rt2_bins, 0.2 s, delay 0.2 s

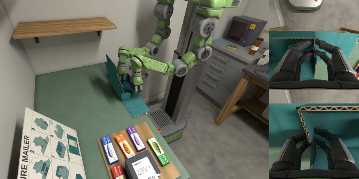R 490 -96 840, 16 0 -99, -3 100 -1, 0, tips 18 -7 146, 18 6 145, -18 6 145, -18 -8 146. L 445 110 876, 0 0 -100, 1 100 0, 0, tips 18 8 146, 18 -6 146, -18 -5 145, -18 8 145. Base. Camera 830 804 1550, -37 -68 -64, -90 44 4

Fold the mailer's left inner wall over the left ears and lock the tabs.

0 128 128 128 128 128 128 254 128 128 128 128 128 128 128 128 128 128 128 128 128 128 128 128 128 128 247 128 130 128 128 126 128 128 126 128 128 130 128 128 128 128
